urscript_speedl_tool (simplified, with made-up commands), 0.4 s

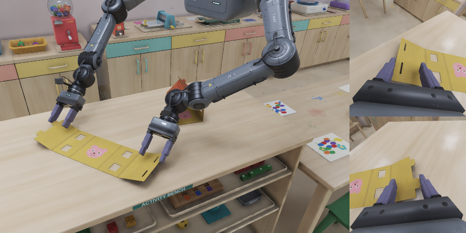R -425 602 870, -34 57 -75, -90 4 44, 60. L -55 599 690, -37 59 -72, -90 -4 43, 64. Base. Camera 1419, 2 54 84, 100 -3 0

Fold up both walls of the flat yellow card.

right: speedl(in_tool([0.084, -0.045, -0.058, 0.00, 0.00, 0.01]), a=5)
right: rq_move(92)
left: speedl(in_tool([0.093, 0.056, -0.060, -0.02, -0.54, -0.01]), a=5)
left: rq_move(81)
set_base([0.000, 0.000, 0.000])
